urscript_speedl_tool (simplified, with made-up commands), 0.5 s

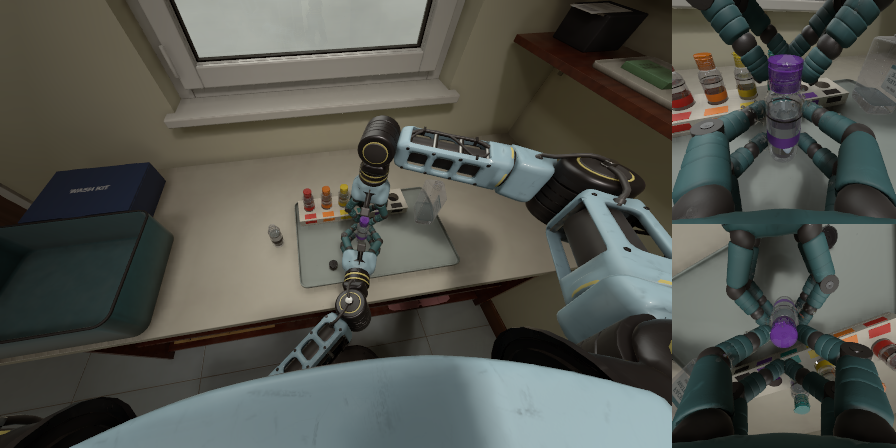R 78 472 346, 0 100 0, -97 0 24, 18, tips 19 -17 130, 19 17 130, -19 5 126, -19 -5 126. L 72 532 324, 16 19 97, 99 -1 -16, 25, tips 19 21 131, 19 -21 130, -19 -22 131, -19 20 131. Base. Head -8 56. Camera 604, 0 83 56, 100 0 0

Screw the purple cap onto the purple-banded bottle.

right: speedl(in_tool([0.019, -0.033, 0.001, 0.01, 0.01, 2.04]), a=5)
right: rq_move(249)
right: set_thumb([0.000, 0.000, 0.000])
right: set_index([0.000, 0.000, 0.000])
right: set_middle([0.000, 0.000, 0.000])
right: set_ring([0.000, 0.000, 0.000])
left: speedl(in_tool([0.000, 0.000, 0.000, 0.00, 0.00, 0.00]), a=5)
left: rq_move(232)
left: set_thumb([0.000, 0.000, 0.000])
left: set_index([0.000, 0.000, 0.000])
left: set_middle([0.000, 0.000, 0.000])
left: set_ring([0.000, 0.000, 0.000])
set_base([0.000, 0.000, 0.000])
set_head([0.00, 0.00])
